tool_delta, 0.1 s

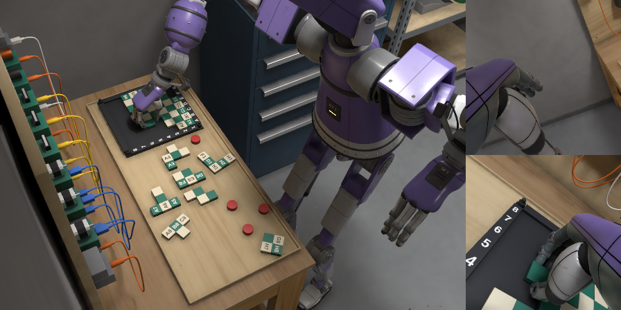R -234 1231 1136, 0 100 0, -87 0 -50, 23, tips 15 28 124, 23 66 125, 6 66 125, -10 43 56. L 347 826 538, 0 100 0, 76 0 65, 96, tips 15 12 123, 21 -106 124, 4 -106 125, -13 -107 122. Base. Camera 1260, 2 77 63, 100 -2 0

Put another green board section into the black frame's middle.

R500500500500500500502t500499500i500502500m500501500r500500500 L500500500
